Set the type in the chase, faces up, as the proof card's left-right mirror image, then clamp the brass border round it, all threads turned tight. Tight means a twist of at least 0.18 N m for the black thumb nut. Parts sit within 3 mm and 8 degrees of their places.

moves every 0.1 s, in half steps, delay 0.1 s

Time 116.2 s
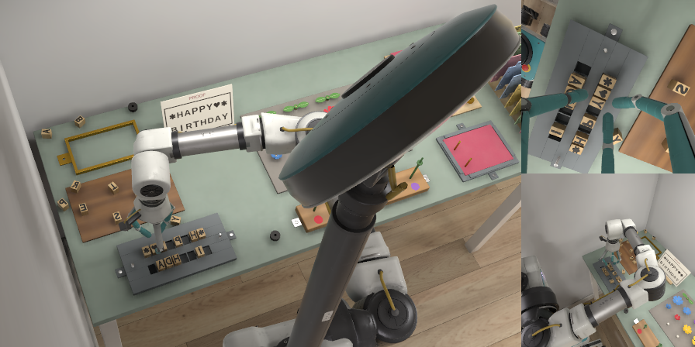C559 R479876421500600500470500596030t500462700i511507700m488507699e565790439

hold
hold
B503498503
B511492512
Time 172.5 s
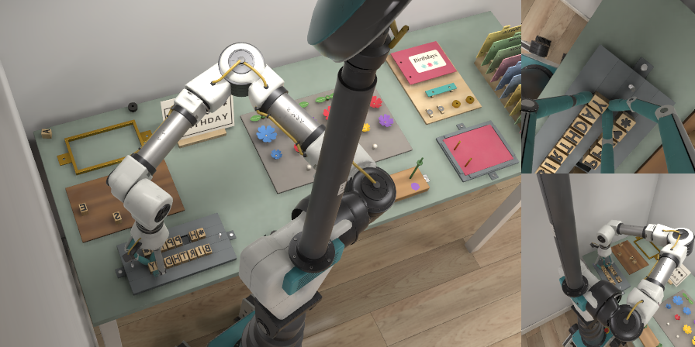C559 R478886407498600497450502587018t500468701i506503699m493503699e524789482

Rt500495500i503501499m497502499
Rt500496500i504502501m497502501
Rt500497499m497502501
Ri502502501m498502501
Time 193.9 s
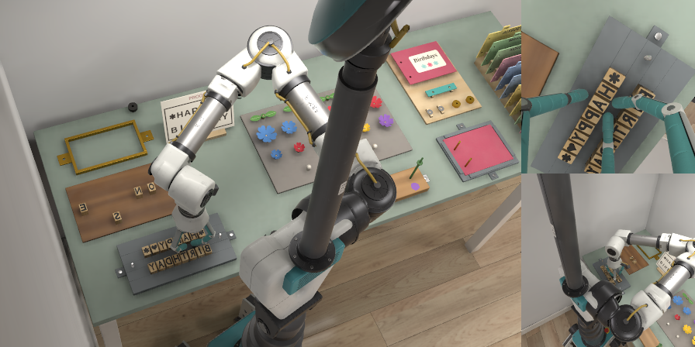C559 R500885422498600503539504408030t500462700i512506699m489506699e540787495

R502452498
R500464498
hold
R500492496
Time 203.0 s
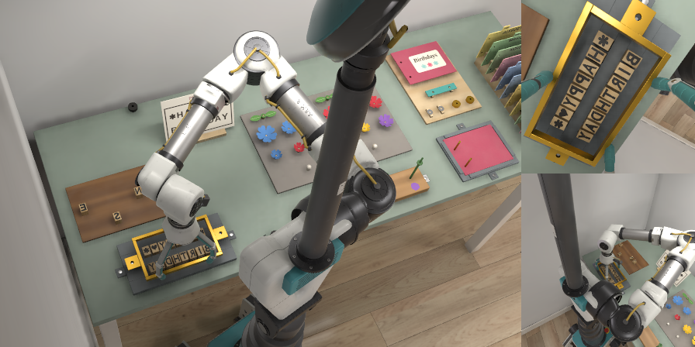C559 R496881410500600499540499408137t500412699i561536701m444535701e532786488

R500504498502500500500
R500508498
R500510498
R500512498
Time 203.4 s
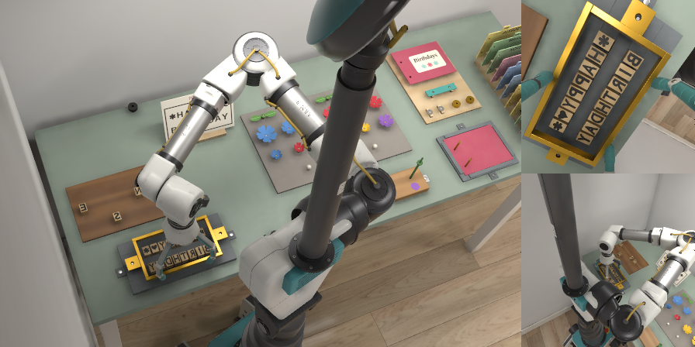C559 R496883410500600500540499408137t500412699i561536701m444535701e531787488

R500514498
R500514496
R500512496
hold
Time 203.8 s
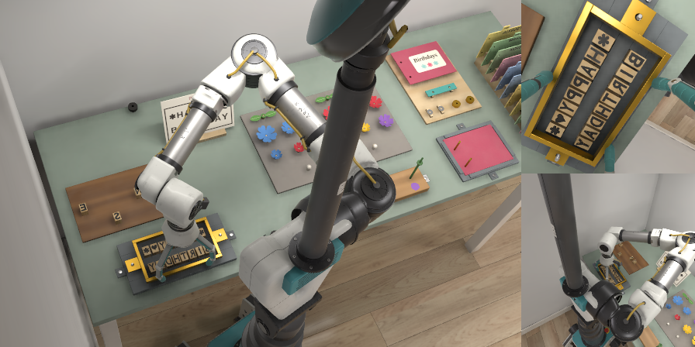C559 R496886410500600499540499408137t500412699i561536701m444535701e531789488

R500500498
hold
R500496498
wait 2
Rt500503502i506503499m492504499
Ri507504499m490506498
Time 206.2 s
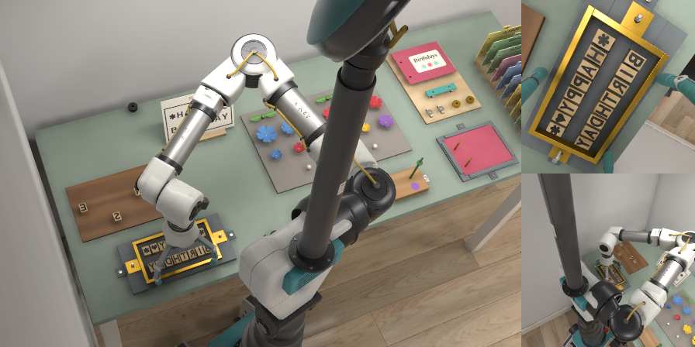C559 R496883410500600500540500408157t500403700i569540700m432540700e531787488

hold
hold
hold
hold
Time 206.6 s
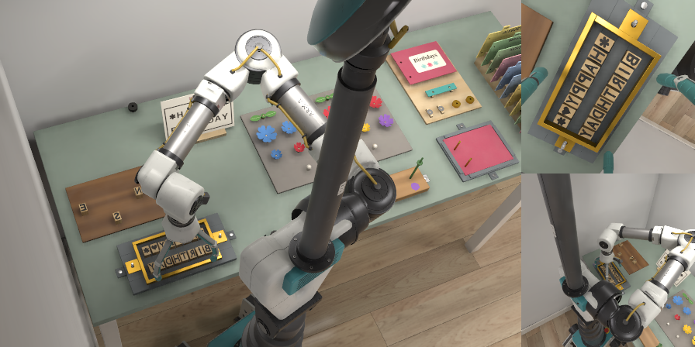C559 R496878411500600500540500408157t500403700i569540700m432540700e532785488

R487494532t500503500i499500500m502499500
R475492567t500509500i494497500m506496500
R463488605500502500500t500511500i491495500m510494500
R459488625500504500500t500511500i491495500m510494500
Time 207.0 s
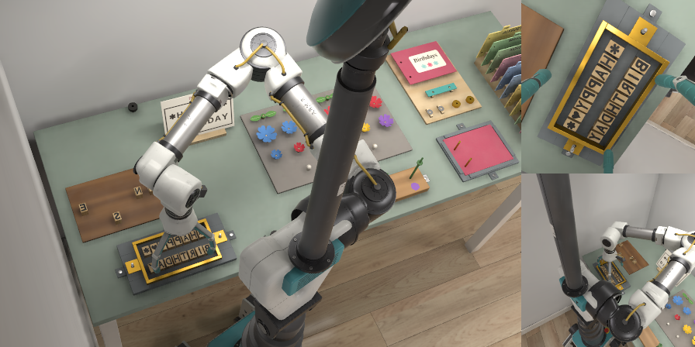C559 R493878419500600500539500408141t500413700i563537700m439536700e538785493

R457486636500506500500t500511500i491495500m510494500e580504552
R455486640500506500500t500511500i491495500m510494500e575502544
R455488638t500511500i491494500m510494500
R456490632502504500500t500511500i491494500m510494500
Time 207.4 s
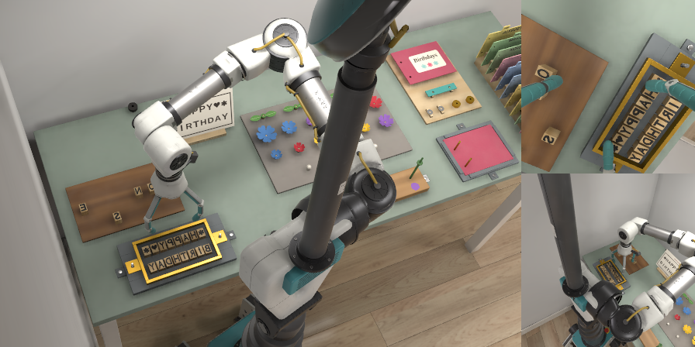C559 R486876442500600499537499407112t500428700i552530700m452528700e550786501

R464500609t500511500i490494500m510494500
R475508579t500511500i490495500m510494500
R485510544t500511500i490494500m510494500
Rt500511500i490494500m510494500
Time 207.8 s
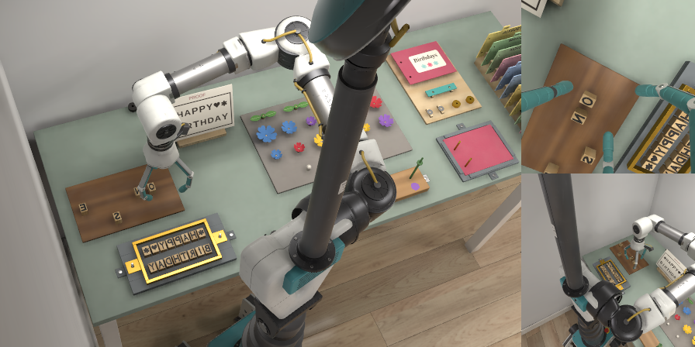C559 R481876457501600499536499407082t500443700i539522700m465520700e555788503

R496502504500502502500t500511500i489494500m511494500
Rt500512500i489494500m509495500
Rt500512500i495497500m505497500
Rt500512500i495497500
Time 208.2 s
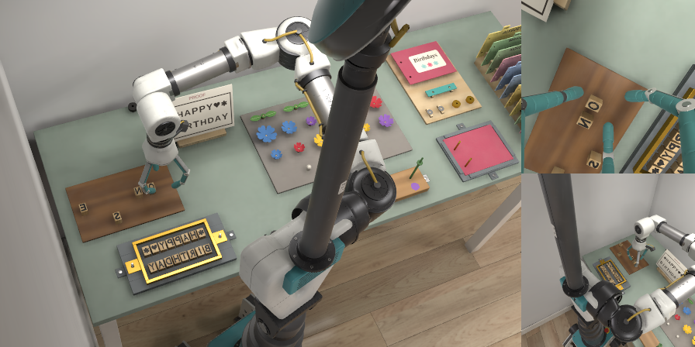C559 R481877458500600499535499406053t500459700i526515700m477514700e556788503

Rt500513500i496498500 B496502500
Rt500502499i496498499m503498499 B486510500
Rt500506498i489494497m510494497 B473519500
Rt500501500i499499500m501500500 B464526499
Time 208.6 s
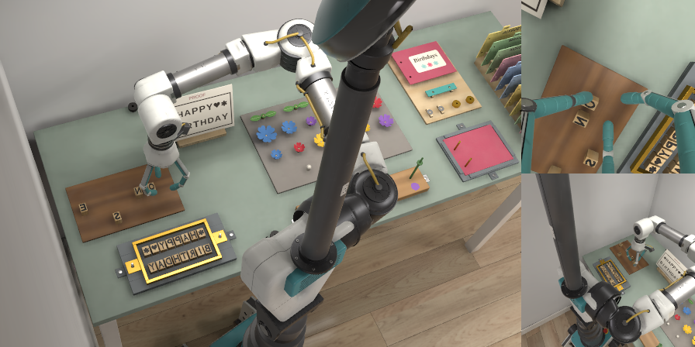C559 R482877453500600499535499406037t500469699i520512699m481511698e556788497

Rt500508499i494497499m505497499 B463528499
Rt500502500i505503501m494503501 B469523499
Rt500501501 B481513500
Rt500499501m495503501
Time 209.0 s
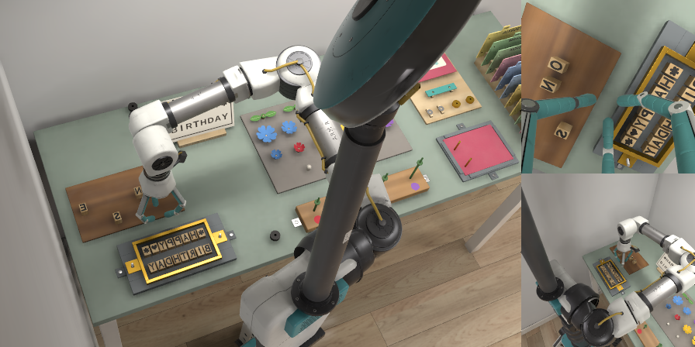C559 R480877434500600500535500406037t500474699i521512699m479512699e556788480

hold
hold
hold
hold
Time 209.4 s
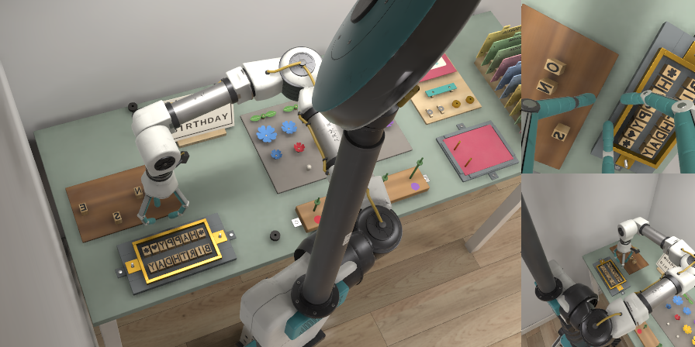C559 R483877437500600499535499406039t500474699i522513699m477513699e558788482

hold
hold
hold
hold
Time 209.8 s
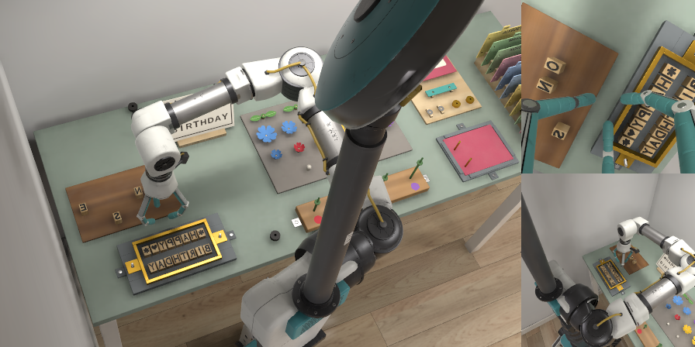C559 R482877436500600499535499406039t500474699i522513699m477513699e557788481

hold
R491494529502506500500
R481490562504512502500
R469490598506522501500
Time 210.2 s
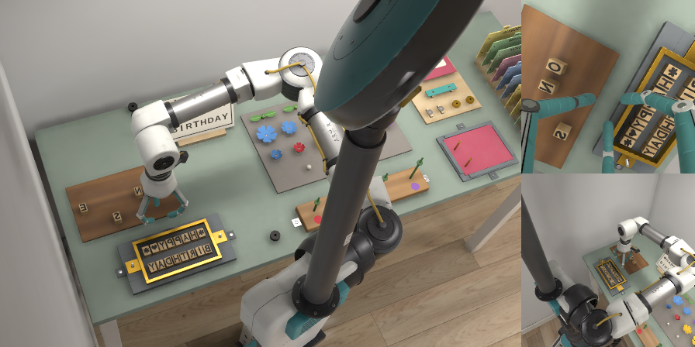C559 R481876440500600500532500405039t500474699i522513699m477513699e558788481

R463492619506530503500
R460496627509538505500
R460498631511542505500
R460498633511546507500
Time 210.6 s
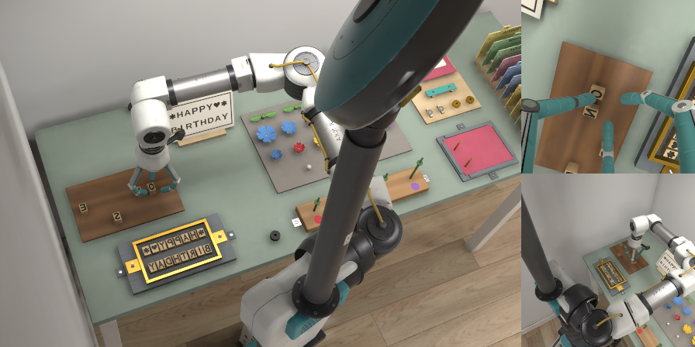C559 R475876460498600504514504401039t500474699i522513699m477513699e560789482

R460498633511548507500
R460498633511548509500
R460498631513550509500e483506494
R458498631513548511500e475504491
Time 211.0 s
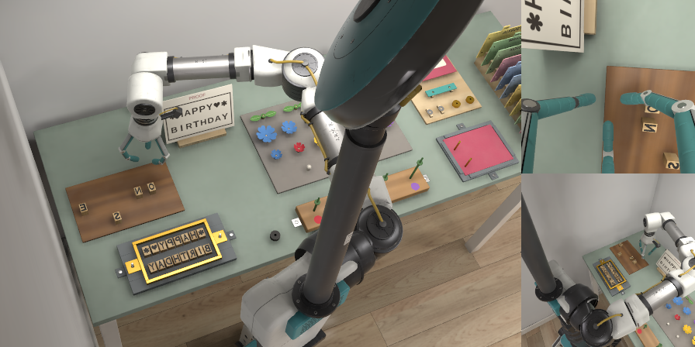C559 R468876483497599510487509401039t500474699i522513699m477513699e559790482

R458496631513548511500
R458496631511546511500
R460500631509542511500
R462506629509538511500
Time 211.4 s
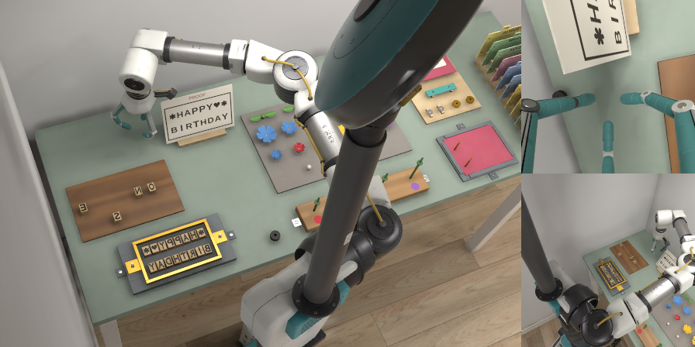C559 R462876505495598517461513409039t500474699i522513699m477513699e553792480

R465512619507532509500
R472522592507522507500
R481530562505514506500
R490524533504508504500
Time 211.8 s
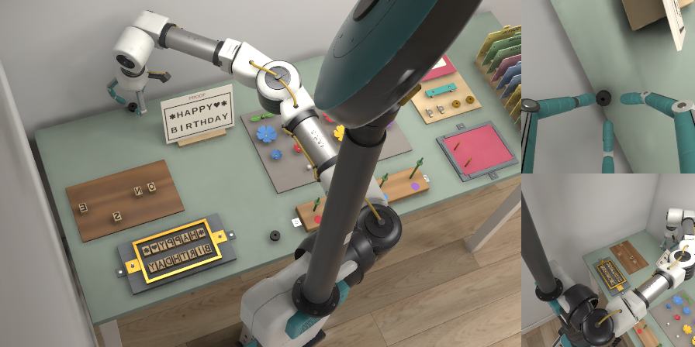C559 R457879523494598520447514416039t500474699i522513699m477513699e545798476

R495514513
hold
hold
hold
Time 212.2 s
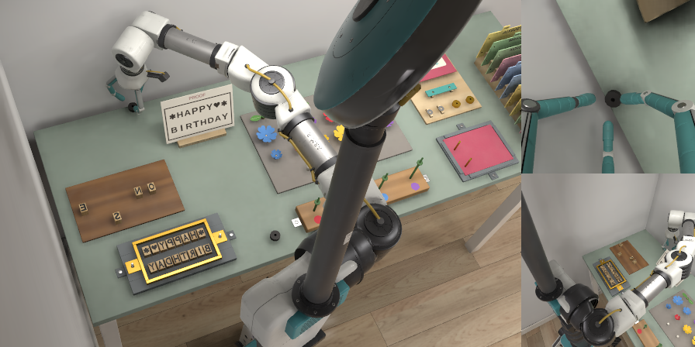C559 R456881525493597521445514418039t500474699i522513699m477513699e544799476

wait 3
R500496496
hold
hold
R501502494
R501510492
R503518492
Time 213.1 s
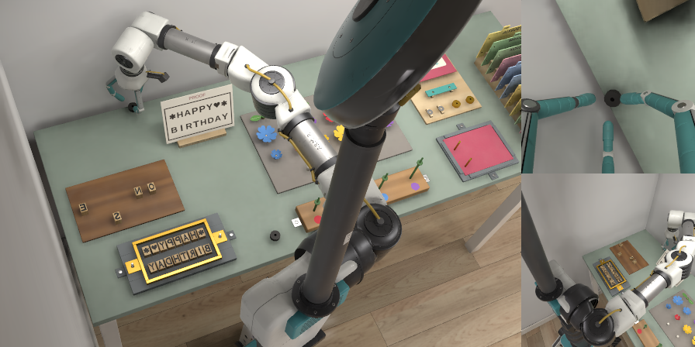C559 R456882524493597521445514417039t500474699i522513699m477513699e544800476

R501522494
R502524496
R502524498
R502520498
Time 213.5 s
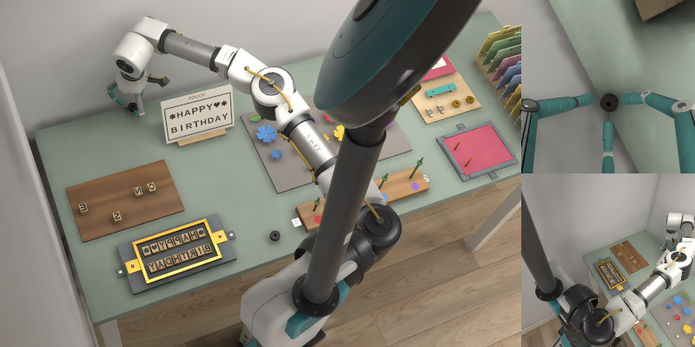C559 R456886524493597521445514417039t500474699i522513699m477513699e544802476

R500514498
R500508496
hold
hold
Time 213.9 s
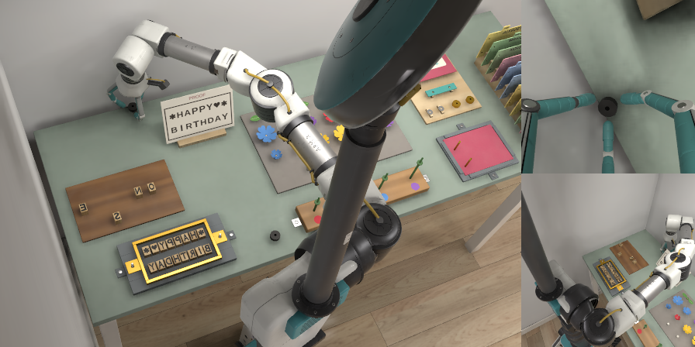C559 R456888524493597521445514418039t500474699i522513699m477513699e544803476

hold
Rt500503500i498499500m502499500
Rt500505500i496498500m504498500
Rt500505500i496498500
Rt500505500i496498500m504498500
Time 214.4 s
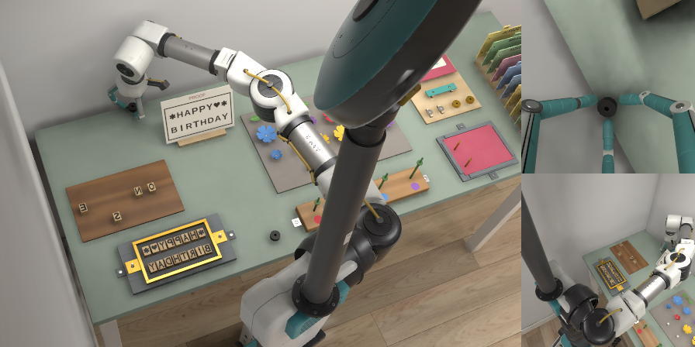C559 R456888524493597521445514417031t500479699i519511699m481511699e544803476

Rt500505500i496498500m504498500
Rt500505500i496498500m503498500
Rt500505500i496497500m504498500
Rt500504499i496497499m504497499
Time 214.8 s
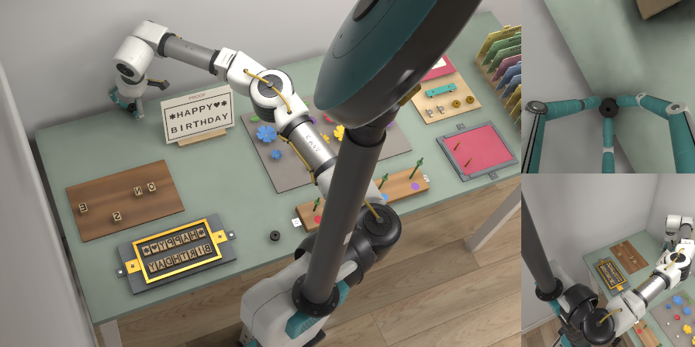C559 R456888524493597521445514417024t500483700i516510700m483510700e544803476

Rt500509496i488492495m512492495
Rt500515494i481488492m520488492
Rt500516494i480488491m520488492
Rt500515495
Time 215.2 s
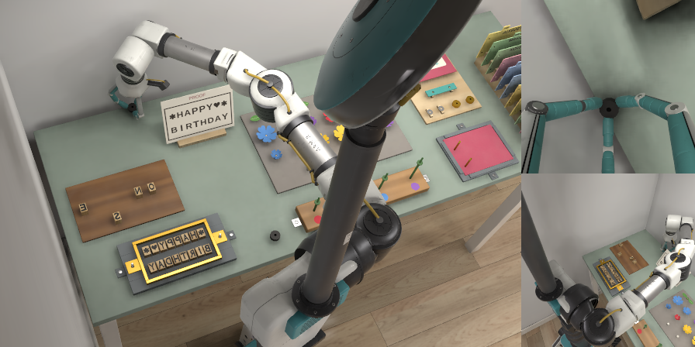C559 R456888524493597521445514417020t500485698i515509699m485509699e544803476

Rt500514495i480488491m519490492
hold
hold
R501468492500492498500
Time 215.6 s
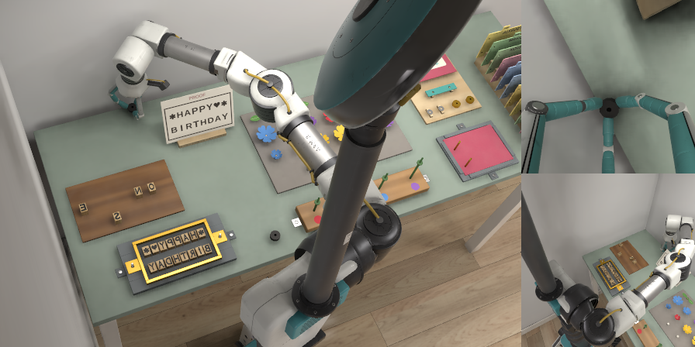C559 R456888524493597521445514417020t500485698i515509699m485509699e544803476

R502440480500482496500
R506422447497464490500
R512428408496444486500
R515450378494426483500
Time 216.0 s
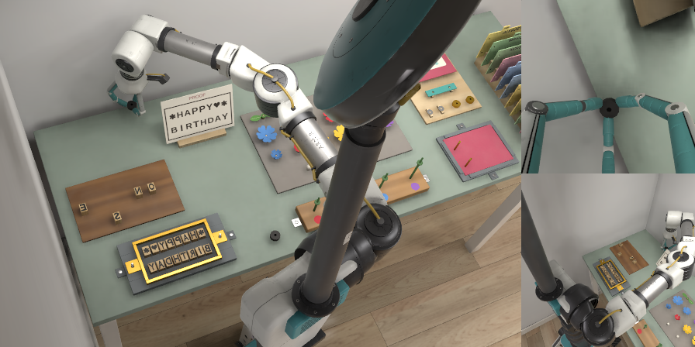C559 R457879517494598519460515409020t500485698i515509699m485509699e546797477

R515468362492412481500
R516484355490400481500
R514492354488390481500
R516496353486384483500
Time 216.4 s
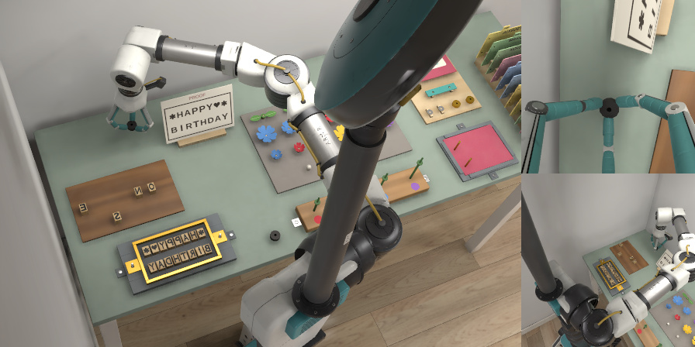C559 R459875494496599512514512402020t500485698i515509699m485509699e551793479

R516496355486380485500
R516498355485376488500e500508500
R514498356483374492500e492508497
R514498358483372494500
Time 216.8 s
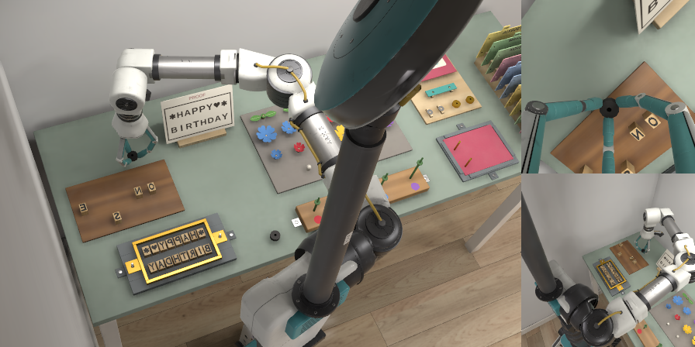C559 R461875471498600502574503433020t500485698i515509699m485509698e551793479

R514498356482374498500t500513496i479488491m520491493
R516500357482374502500
R516500355480378504500
R514498356481382506500
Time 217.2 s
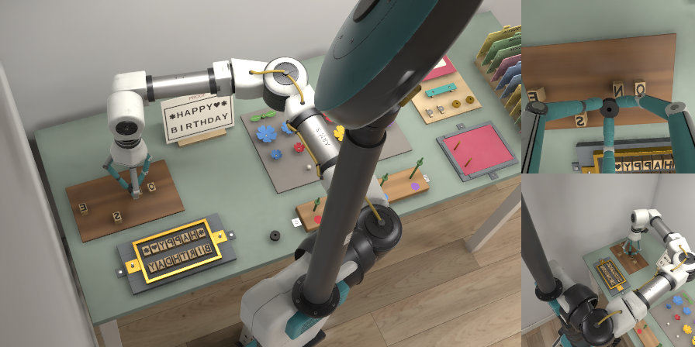C559 R464875447501600491600499497020t500485698i515509699m486510699e548796478

R514498354481388508500
R514498354481396510500
R516500353483406512500
R515504364485422512500
